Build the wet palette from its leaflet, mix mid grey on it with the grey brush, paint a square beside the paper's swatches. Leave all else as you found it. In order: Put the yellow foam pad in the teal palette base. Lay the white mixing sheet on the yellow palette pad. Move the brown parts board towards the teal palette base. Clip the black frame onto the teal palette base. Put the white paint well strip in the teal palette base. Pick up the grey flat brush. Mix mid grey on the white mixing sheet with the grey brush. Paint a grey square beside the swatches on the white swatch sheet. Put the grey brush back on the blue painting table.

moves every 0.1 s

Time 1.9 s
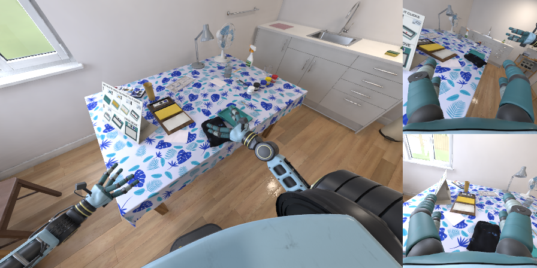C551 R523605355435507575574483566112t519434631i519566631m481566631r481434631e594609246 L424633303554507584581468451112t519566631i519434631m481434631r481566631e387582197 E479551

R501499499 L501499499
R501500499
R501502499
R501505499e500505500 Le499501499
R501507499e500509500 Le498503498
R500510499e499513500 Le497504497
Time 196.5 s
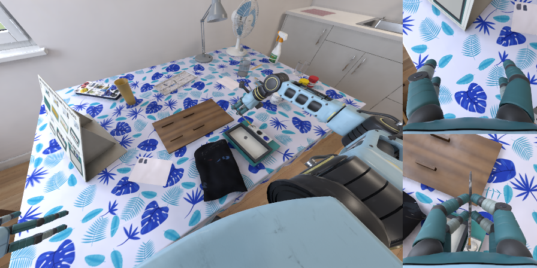C552 R546618381455585529555500584000t519493630i519509630m481508630r481491631e609569299 L389612257498587550600500503112t519566631i519434631m481434631r481566631e407499195 E474552

R503506502
R503504500
R502501501
R501500501
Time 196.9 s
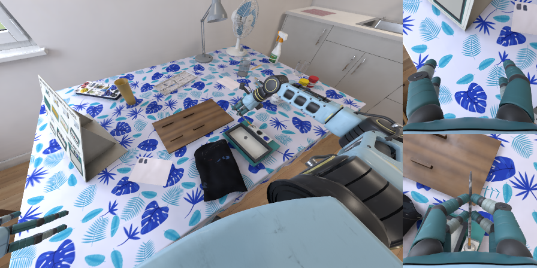C552 R547619382456585529555500584000t519493630i519509630m481508630r481491631e609570299 L389612257498587550600500503112t519566631i519434631m481434631r481566631e408499195 E474552

R499499501
R497498499
R495492496
R492487491
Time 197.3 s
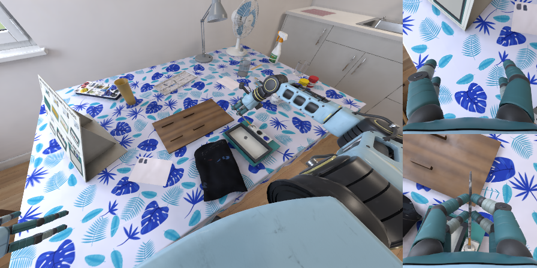C552 R546619382456585529555500584000t519493630i519509630m481508630r481491631e608570299 L389612257498587550600500503112t519566631i519434631m481434631r481566631e408499195 E474552

R485487480
R477491469
R470497461
R469502459
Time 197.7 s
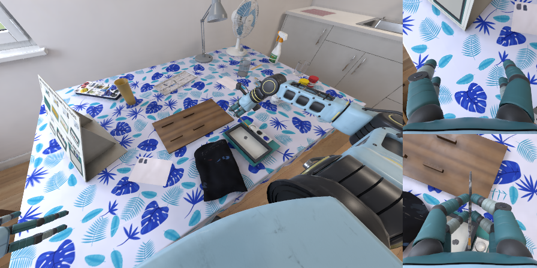C552 R540616374456585530555499583000t519493630i519509630m481508630r481491631e611564297 L389612257498587550600500503112t519566631i519434631m481434631r481566631e407499195 E474552

R476510468
R486516480
R495517491e500500500
R499515496e500498501
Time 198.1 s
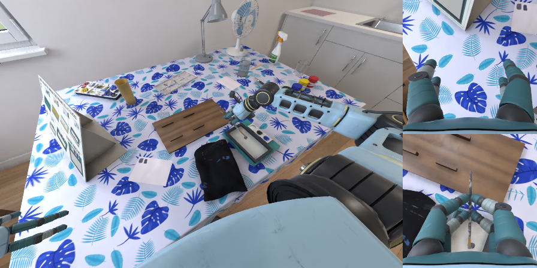C552 R534620366456585529555499584000t519493630i519509630m481508630r481491631e612563296 L389612257498587550600500503112t519566631i519434631m481434631r481566631e408499195 E474552

R504509498e501498499
R506504499e502496498
R507501502e501497499
R505500505e499496503
